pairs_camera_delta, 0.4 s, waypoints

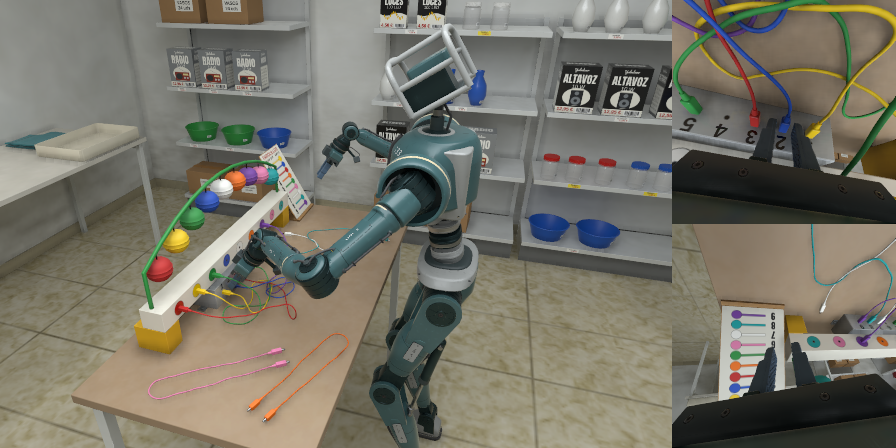R -61 -198 1875, -56 75 34, 7 46 -89, 22. L -317 182 1473, -54 65 53, -30 44 -85, 22. Base. Camera 890, -1 -89 -46

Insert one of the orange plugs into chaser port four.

R: position x=+0 y=+0 z=+0 | L: position x=+20 y=-20 z=-18 rotation rx=+0.0 ry=-0.5 rz=-0.1 | base forward=+0 left=+0 turn_left=+0.0
